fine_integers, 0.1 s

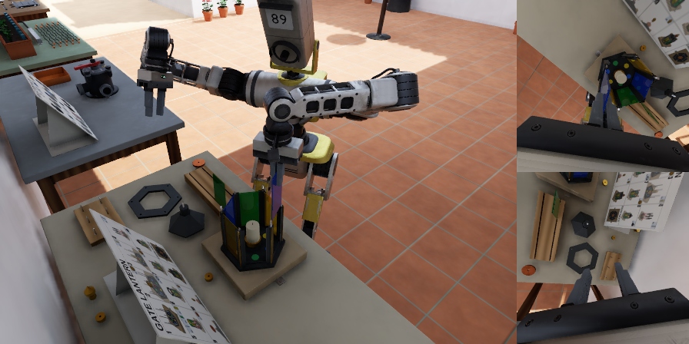R 347 -340 387, 39 0 -92, 92 0 39, 42. L 451 91 326, 1 0 -100, -1 -100 0, 2. Base. Camera 1084 302 873, -73 -30 -62, -37 93 -1
34712,-33971,38734,20042,20005,4064,4224,45084,9116,32632,-31369,155,-105,242,0,0,0

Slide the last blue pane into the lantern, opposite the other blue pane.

34717,-33961,38731,20043,20006,4060,4224,45082,9127,32233,-31454,155,-133,42,-18,-2,-6
